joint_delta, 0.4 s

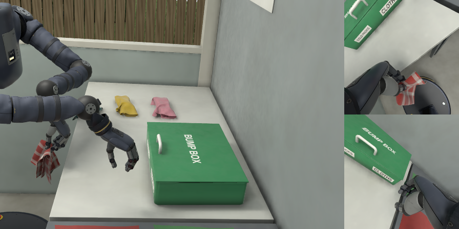R joints 58 68 -67 98 61 -51 29, 577 -376 152, 0 0 -100, 100 9 0, 26, tips 15 27 125, 21 67 126, 4 67 125, -12 67 122, -28 69 109. L joints 58 -8 -92 97 48 -99 105, 296 -159 73, -44 -2 -90, -90 -4 44, 0, tips 13 -38 125, 22 -52 126, 4 -53 126, -13 -47 122, -28 -49 109. Torso joints 748. Base. Camera 684 -1540 832, 3 92 -39, 100 0 8

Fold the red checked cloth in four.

R500500500500500500500501t500500500i500500500m500500500r500501500 L496508508464513525462500t504475490i498514494m501508497r500499500 B500500500
